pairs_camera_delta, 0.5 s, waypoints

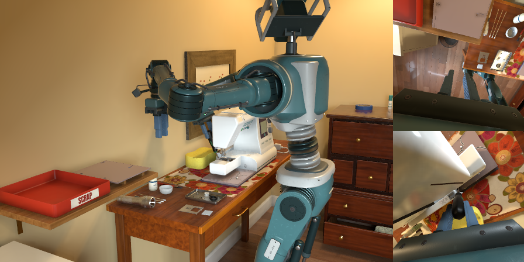R 65 19 1959, 34 92 18, -75 38 -53, 25. L -115 8 1324, 1 98 21, 51 -19 84, 23. Base. Camera 1382, -2 -98 -21

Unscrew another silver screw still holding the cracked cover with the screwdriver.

R: position x=+1 y=+2 z=+1 rotation rx=-21.4 ry=-58.1 rz=-11.6 grip=-25 | L: position x=+0 y=+0 z=+1
